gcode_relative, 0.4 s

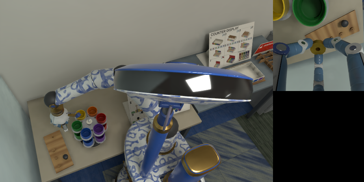R 313 456 208, 1 1 -100, -62 78 0, 23, tips 0 -20 146, 17 9 146, -17 10 147. Base. Camera -292 381 1298, 51 -28 -82, -39 -92 7

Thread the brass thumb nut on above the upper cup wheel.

G91 G1 X-3.7 Y-52.0 Z50.1 A0.1 B-0.1 C25.8 S8.1
